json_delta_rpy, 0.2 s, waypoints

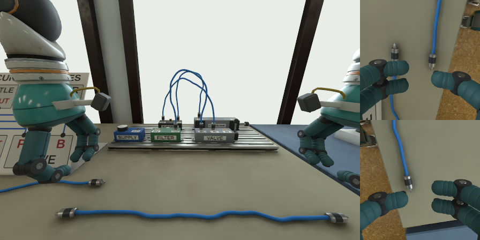R 385 -259 83, 2 7 -100, 99 -13 1, 25, tips 0 -22 129, 12 20 131, -12 20 131. L 387 198 85, 1 -4 -100, -100 -8 0, 24, tips 0 21 130, 12 -20 130, -12 -20 131. Base. Camera 200 2 232, 96 2 -28, 2 -100 0

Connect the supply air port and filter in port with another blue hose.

{"right": {"position": {"x": -14.1, "y": -7.4, "z": -12.0}, "rotation": {"roll": -6.5, "pitch": 1.1, "yaw": 2.9}, "index": {"index_x": 0.0, "index_y": 0.0, "index_z": -0.1}, "middle": {"middle_x": 0.0, "middle_y": 0.1, "middle_z": 0.1}}, "left": {"position": {"x": -20.2, "y": 8.7, "z": -11.0}, "rotation": {"roll": 6.0, "pitch": 0.8, "yaw": -3.0}, "thumb": {"thumb_x": 0.0, "thumb_y": 0.7, "thumb_z": -0.1}, "index": {"index_x": 0.0, "index_y": 0.1, "index_z": 0.1}, "middle": {"middle_x": 0.0, "middle_y": -0.1, "middle_z": 0.0}}, "base": {"forward": 0.0, "left": 0.2, "turn_left": 0.0}}
